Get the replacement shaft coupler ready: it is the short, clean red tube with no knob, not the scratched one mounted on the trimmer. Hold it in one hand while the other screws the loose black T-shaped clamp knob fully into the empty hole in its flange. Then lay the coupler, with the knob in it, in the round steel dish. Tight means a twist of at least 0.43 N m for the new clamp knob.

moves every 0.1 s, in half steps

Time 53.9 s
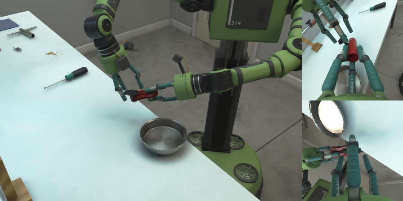C537 R480645451536593494407535486067e484562514 L498648452408534520521500598027e614621467

R500494500466412506500
R499494499453380508500
R499496499449368510500
R499498499448364508500
R501500499446364510500
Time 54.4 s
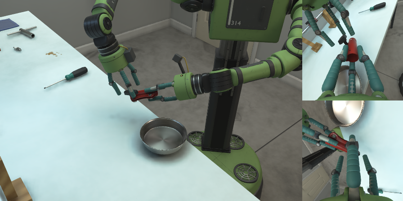C537 R480644451536593494449514415067e479567518 L498648452408534520521500598027e614621468

R501500499446364510500
R501500499448364511500
R500500500449364510500
R499500499449364510500e480534512
R500498497448364508500
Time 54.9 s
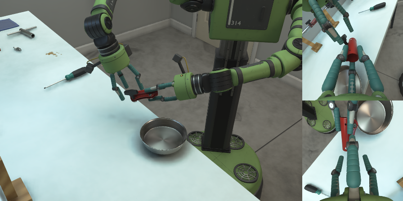C537 R480644451536593494546477414067e474573521 L498648452408534520521500598027e614621468

R500500497446364510500
R501500499446364510500
R501500499446364510500
R501498499449364510500
R499498499449364510500
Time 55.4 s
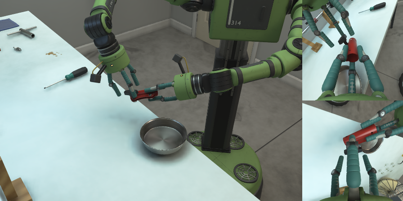C537 R481644450536593493593464505067e471579522 L498648452408534520521500598027e614621468

R500500497448364511500
R501500499446364510500
R501500499448364508500
R500500500448364508500
R500500497449364510500e503500497
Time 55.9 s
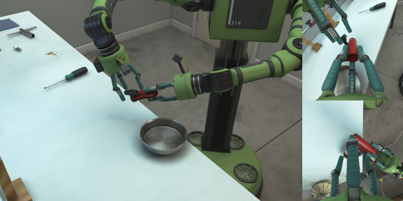C537 R480644450536593493541491591067e470582522 L498648452408534520521500598027e614621468

R500500497446364510500
R501502499446364510500e503494497
R501502499449370510500
R503502500465408508500
R501502499482452505460
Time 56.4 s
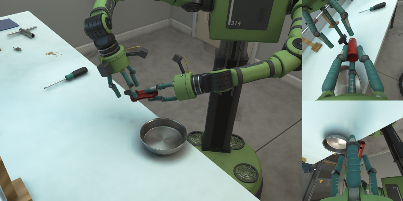C537 R481644449536593493450525583067e471582522 L498648452408534520521500598027e614621467

R500502500494484500460
R500500500500496500460
R500500500500500500460
hold
hold
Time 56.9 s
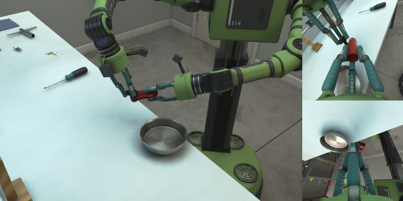C537 R481644449536593493445527579024e471582522 L498648452408534520521500598027e614621467

R500500500503508500500
R500500500517542497500
R497502500531584494500
R497502500544614492500
R499502501548624490500
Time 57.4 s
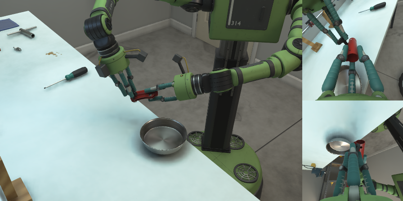C537 R480645449536593493480515597024e471580521 L498648452408535520521500598027e614621467

R497500503548628490500
R497500503548628490500
R497500503548628490500
R499500504549630489500
R499500504548630490500e507480498
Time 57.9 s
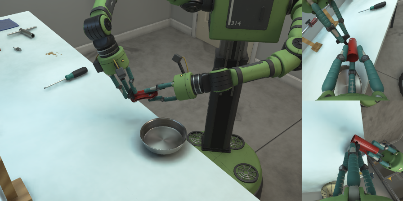C537 R480645450536593493567479571024e473576521 L498648452408535520521500598027e614620467

R499500504549630492500
R500500503549628492500
R502500504548628490500
R502500504548630490500
R503500503548630490500
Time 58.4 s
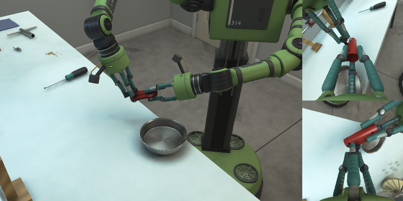C537 R480645451536593494590464477024e476570519 L498648452408535520521500598027e614620468

R501500501549630492500
R503500500549628492500
R503500500549628492500e524474484
R503500500549628492500e514486491
R503500500549630492500e507492496
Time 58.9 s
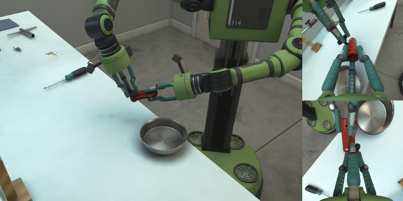C537 R481645451536593494527483405024e481564516 L498648452408535520522500598027e614620468

R501500499549630492500e503498500
R503500497548630490500e500500500
R503500497548628490500e500502500
R501500496548628490500e499502499
R501500496548626490500e501500496
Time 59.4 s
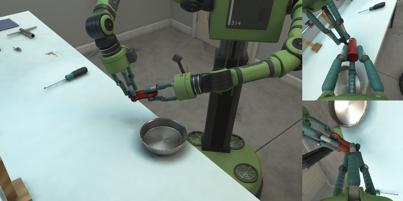C537 R482644451536593494437519425024e481564516 L498648452408535520522500598027e614621468

R500500497541606492500e500502500
R500500497531584494500
R499500499523562497500
R499500499517548497500e506496497
R500500497510530498500
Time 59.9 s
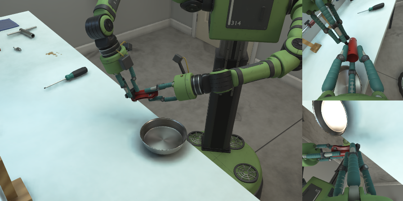C537 R482644450536593494409534477024e482564515 L498648452409535522523499597027e614621468

R500500497506518500500
hold
hold
hold
L499500501499496501522
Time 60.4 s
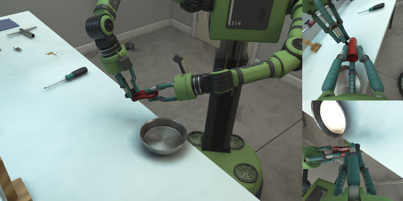C537 R482644450536593494408534483023e483564514 L498648452409534522523499597027e614621468

hold
hold
hold
hold
hold
L507496498
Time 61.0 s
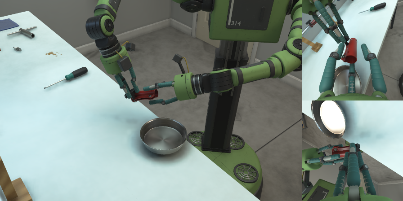C537 R482645450535593493407534486024e483564514 L498648452408534520521500598049e615621467

L520492497
L545484491
L575474483
R506498494499496501500 L601466478
R515500484496492507500 L618466475
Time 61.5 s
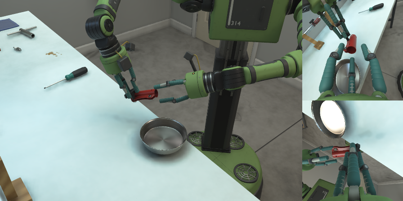C537 R482645450535593493407534485024e483564514 L509644450408534519520500598049e627619463

R532502464492480514500e517494480 L624472475
R550504440486468526500e522498468 L621482475
R565504418482456533500e529504456 L607490478
R574504405481450540500e537510444 L582498484
R576508404482450539500e541516437 L551500490
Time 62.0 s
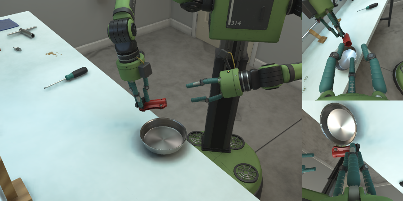C537 R492646437519598491409514460024e488564506 L533640445408534519520500598049e650617460

R569518411485454536500e540526435 L524500495
R551528432489466526500e524538449
R529536458493480516500e508540466 L500500500
R509532481
hold
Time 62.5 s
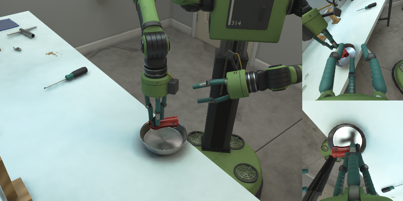C537 R502651423503599487420494440024e493570496 L536640444408534520521500598049e652618461

R500506500
R501500501
hold
hold
R499514499
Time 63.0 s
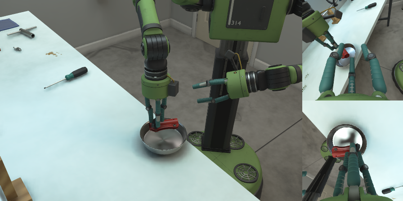C537 R502652423503599486420494440024e493571496 L536640444408534520521500598049e652618461

R497530497
R498544496500500497500
R498546496
R498538496
R499528499
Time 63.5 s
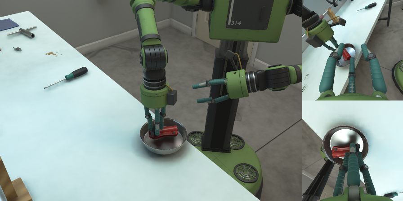C537 R502660422504599486420495440024e493575494 L536640444408534520521500598049e652618461

R500516500
R501506501
hold
hold
R501504501500500500511
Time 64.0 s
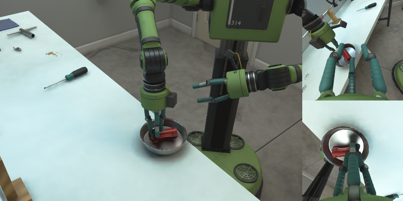C537 R502662422504599486420495440024e493576493 L536640444408534520521500598049e652618461

hold
R500502500
hold
R500496500
R499484501
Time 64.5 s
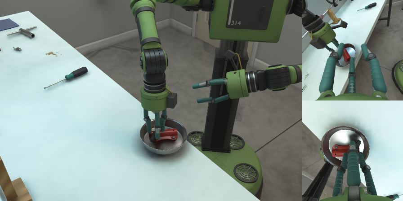C537 R502662422504599486420495440035e493576493 L536640444408534520521500598049e652618461

R500466503500500500525
R505436513
R513412524
R523394533e492440545
R529396542
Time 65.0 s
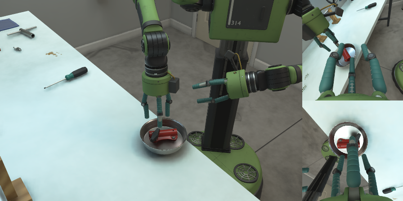C537 R504649426504599486420495440060e492568499 L536640444408534520521500598049e652618461

R526416536
R520442528
R512470514
hold
hold
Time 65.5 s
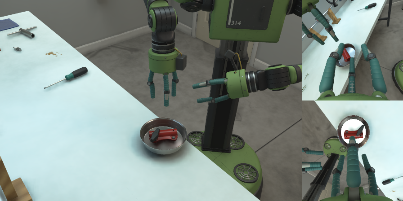C537 R508636431504599486420495440060e492560505 L536640444408534520521500598049e652618461

hold
hold
hold
hold
R500500500
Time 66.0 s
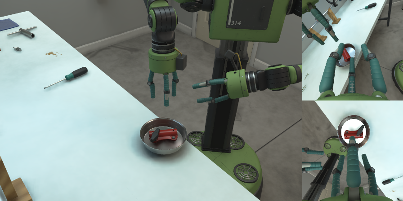C537 R508636431504599486420495440060e492560505 L536640444408534520521500598049e652618461

hold
hold
hold
hold
hold
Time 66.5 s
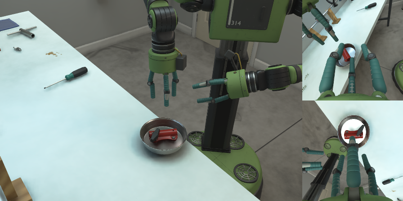C537 R508636431504599486420495440060e492560505 L536640444408534520521500598049e652618461

done
